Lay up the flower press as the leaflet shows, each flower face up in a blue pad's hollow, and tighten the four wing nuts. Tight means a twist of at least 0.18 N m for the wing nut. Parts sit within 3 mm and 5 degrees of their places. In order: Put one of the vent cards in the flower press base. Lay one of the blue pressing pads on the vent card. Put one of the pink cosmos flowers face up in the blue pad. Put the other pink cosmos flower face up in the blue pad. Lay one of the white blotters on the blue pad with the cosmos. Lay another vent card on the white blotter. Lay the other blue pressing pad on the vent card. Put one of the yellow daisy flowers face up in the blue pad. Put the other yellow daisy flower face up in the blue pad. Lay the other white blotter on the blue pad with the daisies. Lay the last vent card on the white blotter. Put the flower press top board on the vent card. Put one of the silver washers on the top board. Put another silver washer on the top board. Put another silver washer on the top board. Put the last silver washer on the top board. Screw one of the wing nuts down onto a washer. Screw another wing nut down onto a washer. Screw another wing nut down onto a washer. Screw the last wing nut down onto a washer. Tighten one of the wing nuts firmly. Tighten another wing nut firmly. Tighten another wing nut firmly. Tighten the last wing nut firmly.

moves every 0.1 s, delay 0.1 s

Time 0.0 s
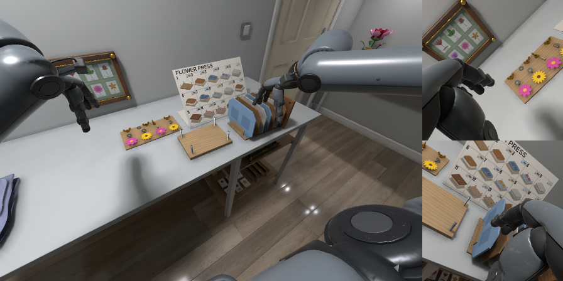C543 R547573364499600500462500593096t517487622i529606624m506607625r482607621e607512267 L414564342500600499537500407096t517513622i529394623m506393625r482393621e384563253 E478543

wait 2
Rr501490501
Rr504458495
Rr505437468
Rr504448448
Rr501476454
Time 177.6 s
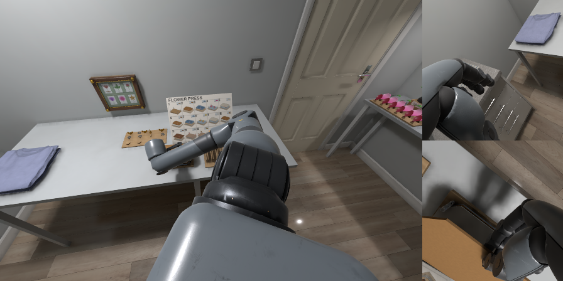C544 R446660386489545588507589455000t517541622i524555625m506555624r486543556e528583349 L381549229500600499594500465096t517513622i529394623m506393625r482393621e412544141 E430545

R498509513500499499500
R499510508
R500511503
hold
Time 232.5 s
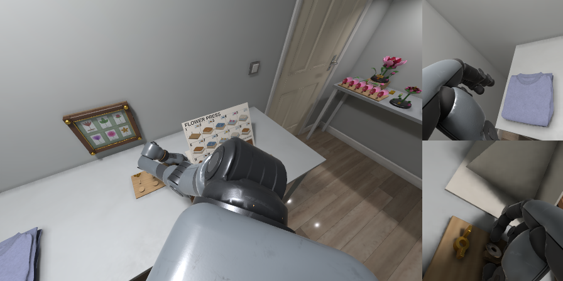C544 R452691389500600500596500529017t517523607i526570609m506544575r487540567e481609317 L381549229500600499594500465096t517513622i529394623m506393625r482393621e412544141 E430545

R497500498
R495500497
R495500497
R496500498
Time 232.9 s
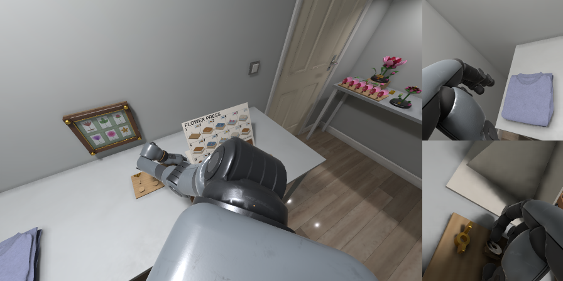C544 R451691388500600500596500529017t517523607i526570609m506544575r487540567e480609317 L381549229500600499594500465096t517513622i529394623m506393625r482393621e412544141 E430545

R496500498
R497499498
R498499499
R500498500
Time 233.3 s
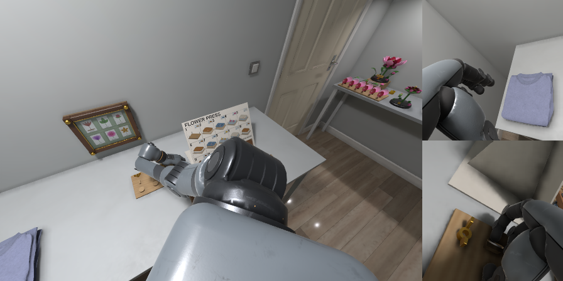C544 R449691387500600500596500529018t517523607i526570609m506544575r487540567e479609317 L381549229500600499594500465096t517513622i529394623m506393625r482393621e412544141 E430545

R500497500
R501497500
R500496500
hold
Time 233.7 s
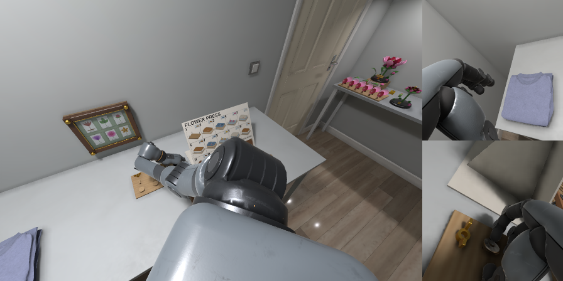C544 R449690387500600500596500529018t517523607i526570609m506544575r487540567e479609316 L381549229500600499594499465096t517513622i529394623m506393625r482393621e412544141 E430545

R500499500
R502500501
R504500502
R505500502
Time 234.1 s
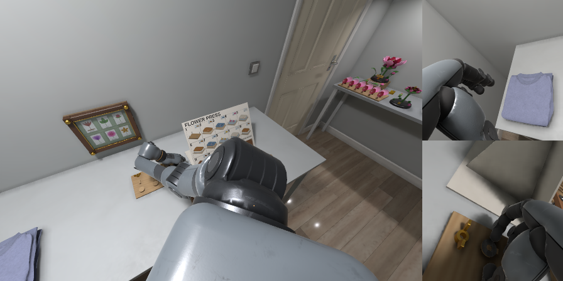C544 R450690387500600500596500529017t517523607i526570609m506544575r487540567e480610316 L381549229500600499594499465096t517513622i529394623m506393625r482393621e412544141 E430545

R506500502
hold
hold
hold
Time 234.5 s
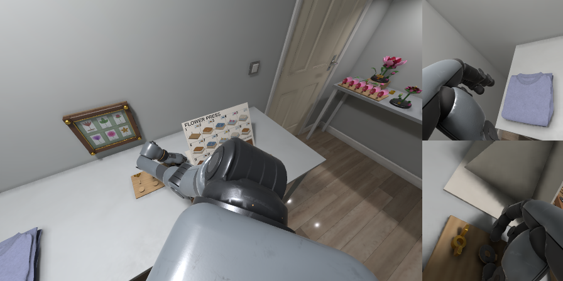C544 R451690388500600500596500529017t517523607i526570609m506544575r487540567e481610316 L381549229500600499594500465096t517513622i529394623m506393625r482393621e412544141 E430545

hold
hold
hold
R499500500
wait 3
R500500501
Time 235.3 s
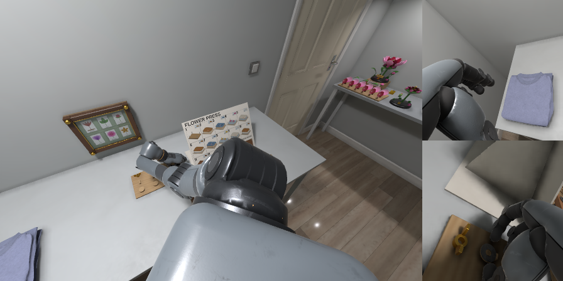C544 R451690388500600500596500529017t517523607i526570609m506544575r487540567e481610316 L381549229500600499594500465096t517513622i529394623m506393625r482393621e412544141 E430545

R500500502t500503500i500498500
R500500502t500505500i500495500
hold
Ri500495500
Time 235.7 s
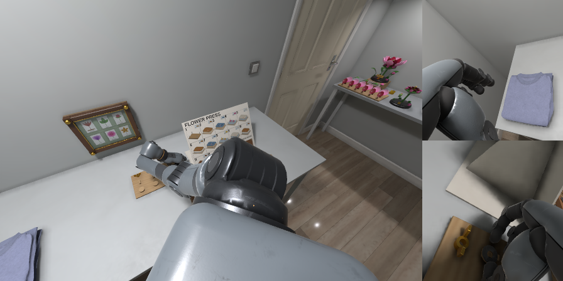C544 R451690389500600500596500529013t517526608i526567609m506544575r487540567e480609317 L381549229500600499594500465096t517513622i529394623m506393625r482393621e412544141 E430545

Ri500495500
Rt500501500i500495500
Rt500502500i500495500
Rt500503500i500498500
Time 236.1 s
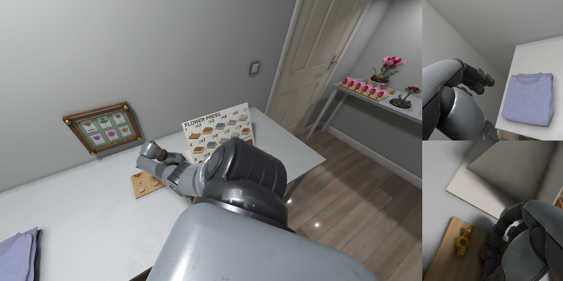C544 R451690389500600500596500529008t517528608i525561609m506544575r487540567e480609317 L381549229500600499594500465096t517513622i529394623m506393625r482393621e412544141 E430545

Rt500500499i500499499m500500499r500500499
R500501500t501502498i500497498m500500497r500500497
hold
Rt501504499i500496499m500500497r500500497
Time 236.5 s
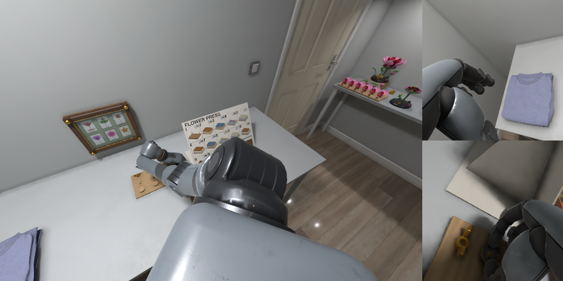C544 R451690389500600500596500529008t517528607i525561609m506544574r487540565e480609317 L381549229500600499594500465096t517513622i529394623m506393625r482393621e412544141 E430545

Rm500500497r500500497
Rm500500497r500500497
Rm500500497r500500497
R500500500
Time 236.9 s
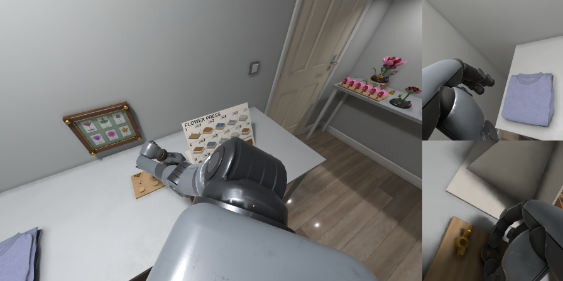C544 R451690389500600500596500529007t517529607i525561609m506544570r487540562e480609317 L381549229500600499594500465096t517513622i529394623m506393625r482393621e412544141 E430545

R500497500m500500497r500501497
R500492499500499500500
R503486495500497500500
R506480490500494500500t500503499m500500498r500501499
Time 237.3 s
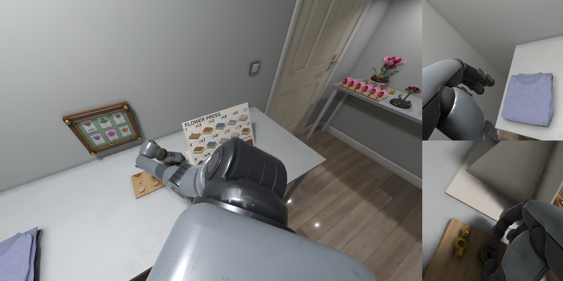C544 R451687388500600500595500530007t517529607i525561609m506544567r487541559e482610316 L381549229500600499594499465096t517513622i529394623m506393625r482393621e412544140 E430545

R510472483500489500500
R514465477500485500500
R516463473500484500500e543520475
R516464471500483499500
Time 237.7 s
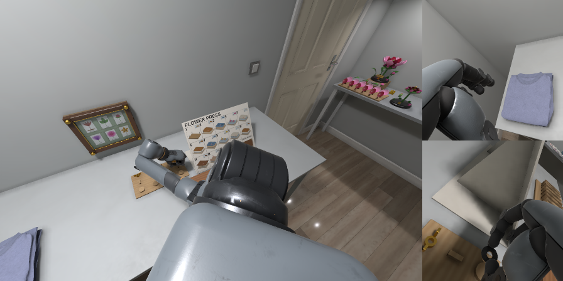C544 R456674380500600500588500547007t517529608i525561609m506544565r487542558e495620307 L381549229500600499594499465096t517513622i529394623m506393625r482393621e412544141 E430545

R516469470499482499500
R517475470499482499500
R518482470499482499500
R518489469499482500500
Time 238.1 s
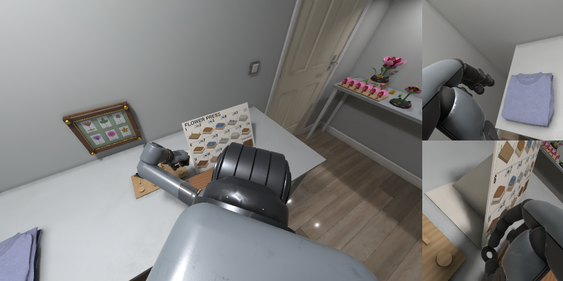C544 R463661367500600500573500569007t517529608i525561609m506544565r487542558e513625296 L381549229500600499594499465096t517513622i529394623m506393625r482393621e412544141 E430545

R518495468500482500500
R519498468500483500500e549492485
R519500469500483500500e556486498
R518503469499482500500e554482498
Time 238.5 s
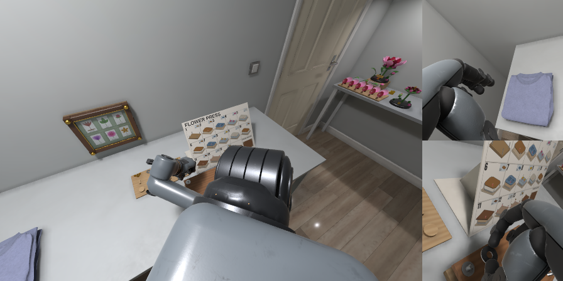C544 R471659354500600501552499586007t517529608i525561609m506544565r487542558e533624287 L381549229500600499594499465096t517513622i529394623m506393625r482393621e412544141 E430545

R518505469499482500500e547480491
R517505470499482500500e543478487
R516506471499482500500e540475489
R516507472500483500500e538472491
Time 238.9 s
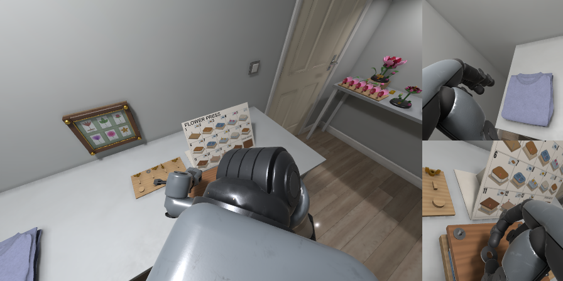C544 R479661340500600500526500597007t517529608i525561609m506544565r487542558e555615284 L381549229500600499594499465096t517513622i529394623m506393625r482393621e412544141 E430545

R516508474500483500500e536470494
R515510476500484500500e533469503
R511515483499489500500e521478507
R506518491499494500500e508491504
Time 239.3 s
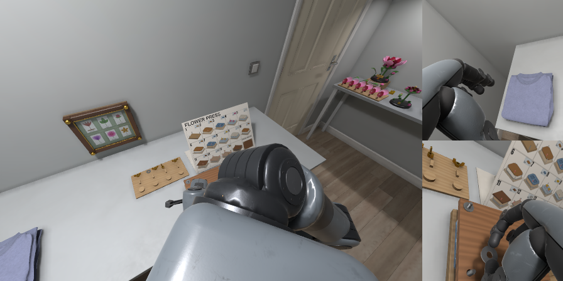C544 R486665329500600501502499600007t517529608i525561609m506544565r487542558e571603282 L381549229500600499594500465096t517513622i529394623m506393625r482393621e412544141 E430545

R502513497e502498501
hold
hold
hold
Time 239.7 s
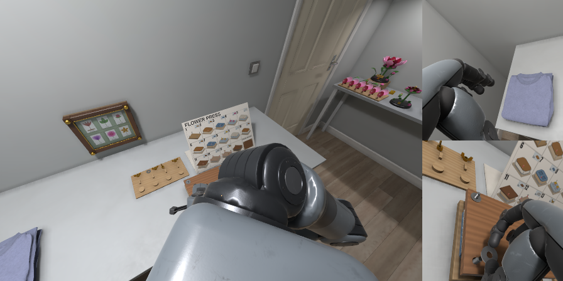C544 R487669327500600500499500600007t517529608i525561609m506544565r487542558e573600283 L381549229500600499594499465096t517513622i529394623m506393625r482393621e412544141 E430545

hold
hold
R498505499
R496509498
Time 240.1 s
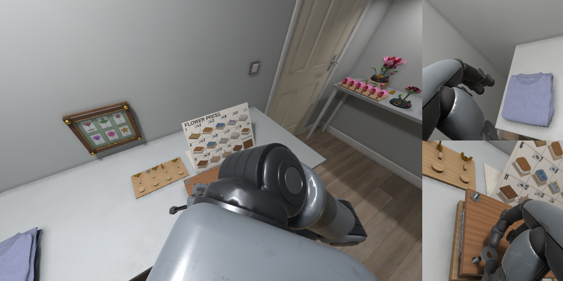C544 R487669327500600500499500600007t517529608i525561609m506544565r487542558e573600283 L381549229500600499594500465096t517513622i529394623m506393625r482393621e412544141 E430545

R497509498
R500508500
R501505501
hold
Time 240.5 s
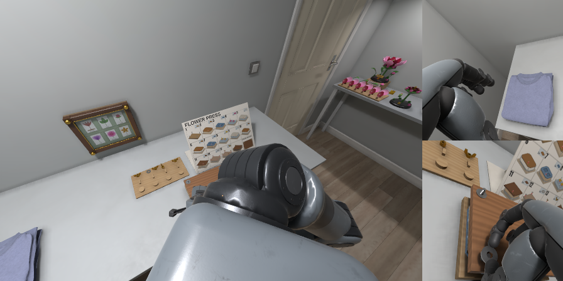C544 R486673327500600500499500600007t517529608i525561609m506544565r487542558e572602283 L381549229500600499594499465096t517513622i529394623m506393625r482393621e412544141 E430545

hold
hold
R501501501
R502503501
R502503501
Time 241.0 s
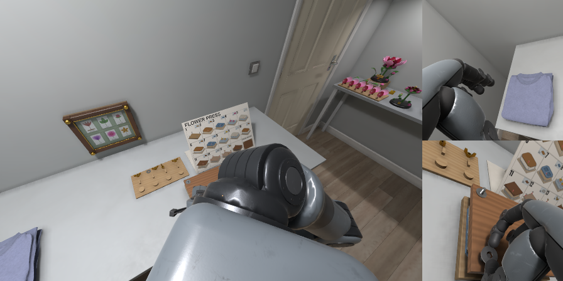C544 R486674327500600500499500600007t517529608i525561609m506544565r487542558e572602283 L381549229500600499594500465096t517513622i529394623m506393625r482393621e412544141 E430545

R501503502
R500503501
R500504500
R500506499
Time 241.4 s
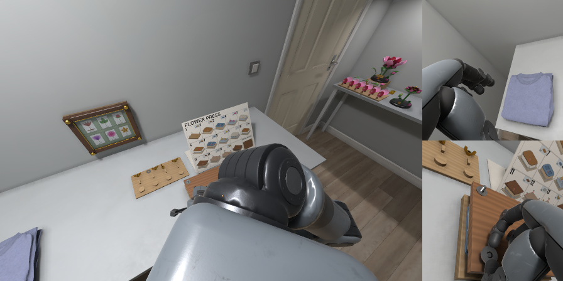C544 R486675327500600500499500600007t517529608i525561609m506544565r487542558e571602283 L381549229500600499594500465096t517513622i529394623m506393625r482393621e412544141 E430545

R500507499
Rt501503499i500496497
R500501500
hold
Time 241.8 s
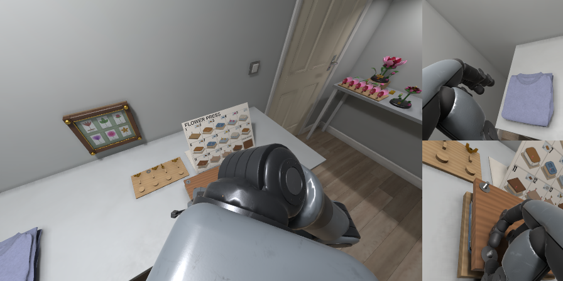C544 R486677327500600500499500600007t517529608i525561609m506544565r487542558e571603283 L381549229500600499594500465096t517513622i529394623m506393625r482393621e412544141 E430545

hold
Rt501502499i500497498
Rt500501500i500499500
Rt500499500i500501500
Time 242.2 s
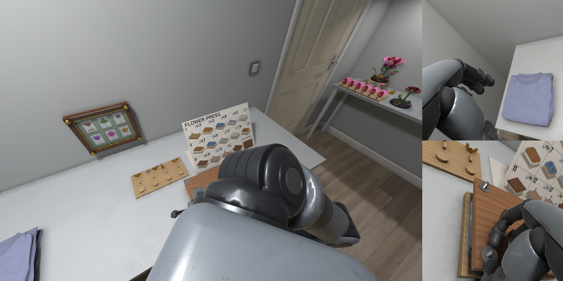C544 R486678327500600500499500600007t517529608i525561608m506544565r487542558e571603283 L381549229500600499594500465096t517513622i529394623m506393625r482393621e412544141 E430545

Rt500498500
Rt500497500i500503500
Rt500495500i501507500m500500503r500499503
Rt500494500i501509500m500500506r500499505
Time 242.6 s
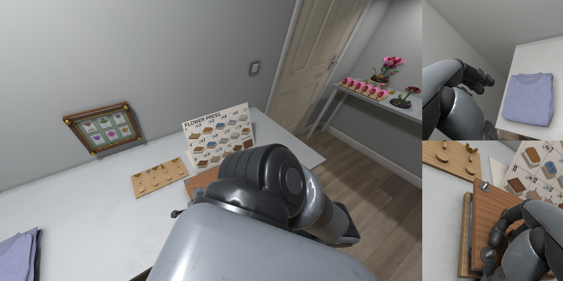C544 R486678327500600500499500600011t517526608i525563609m506544565r487542558e571603283 L381549229500600499594500465096t517513622i529394623m506393625r482393621e412544141 E430545

Rt500496500m500500506r500499506
Rm500500506r500499505
Rm500500504r500499504
R500499500m500500503
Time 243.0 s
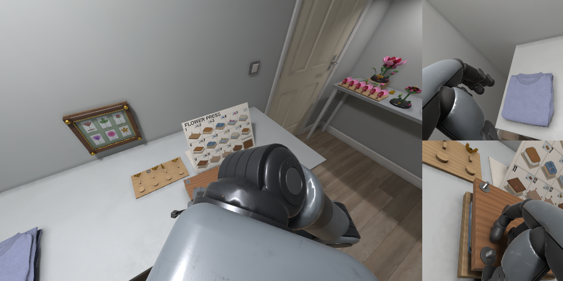C544 R486678327500600500499500600019t517521608i526571609m506544573r487540565e571603283 L381549229500600499594500465096t517513622i529394623m506393625r482393621e412544141 E430545

R500492500r500500501
R500484500
R500480500e505495503
R500481500
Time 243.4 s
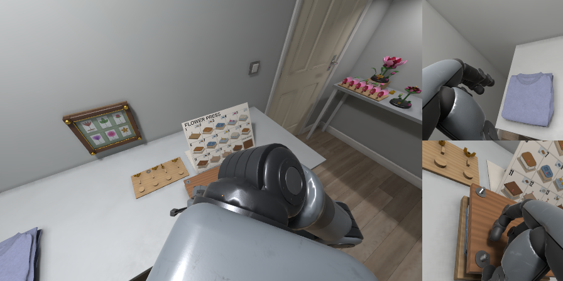C544 R486673327500600500499500600019t517521608i526571609m506544575r487540566e572602282 L381549229500600499594500465096t517513622i529394623m506393625r482393621e412544141 E430545

R500489500
hold
hold
R489501502500496500500
